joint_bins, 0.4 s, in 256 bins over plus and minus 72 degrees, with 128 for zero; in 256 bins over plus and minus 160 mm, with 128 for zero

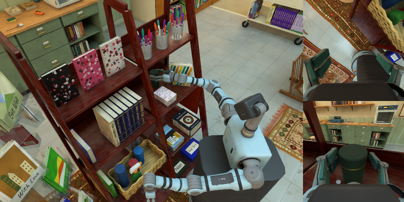R joints 20 78 95 28 -47 48, 510 -618 1023, 85 -49 -17, -50 -86 0, 85. L joints 68 0 46 0 -114 0, 552 212 790, 0 0 -100, 0 -100 0, 120. Torso joints 161. Camera 498 671 2076, 3 -69 -72, -100 1 -4

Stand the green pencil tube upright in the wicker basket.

143 119 124 136 114 108 181 128 128 128 128 128 128 255 128
